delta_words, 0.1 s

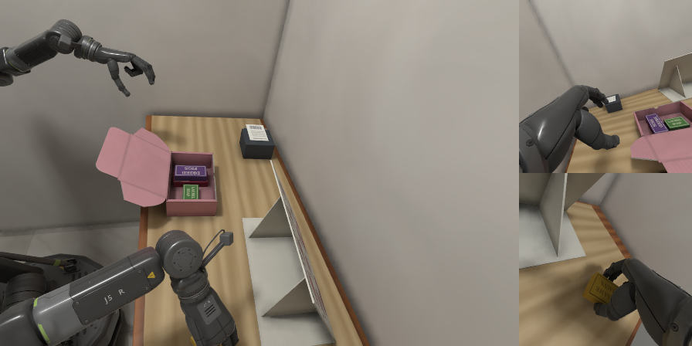R 28 647 218, 0 100 0, 72 0 -69, 47, tips 15 16 124, 23 78 125, 6 78 125, -9 40 57, -21 40 52. L -298 436 830, 55 81 -18, -81 47 -35, 67, tips 15 -6 124, 24 -87 125, 6 -88 126, -10 -40 66, -22 -39 59. Base. Camera 716, 12 65 75, 98 -19 0

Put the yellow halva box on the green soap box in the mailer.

R left 5 up 3 away 17 ccw 2 close 15t501522495i499488498m499489497r499501499l500500500 L right 0 open 1t500500500i500500500m500500500r500500500l500500499 B500500500
